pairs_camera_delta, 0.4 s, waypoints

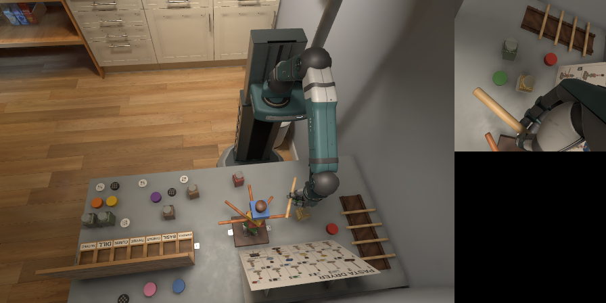R 246 176 924, -60 18 78, 73 53 43, 7, tips 14 36 124, 21 57 125, 4 58 125. Base. Camera 1115, 3 -51 -86

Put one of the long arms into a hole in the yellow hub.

position x=-48 y=-23 z=+0 rotation rx=-0.4 ry=+7.7 rz=+14.5 grip=-7 thumb thumb_x=+2 thumb_y=+17 thumb_z=-6 index index_x=+0 index_y=-10 index_z=-4 middle middle_x=+0 middle_y=-4 middle_z=-2 | base forward=+0 left=+0 turn_left=+0.0
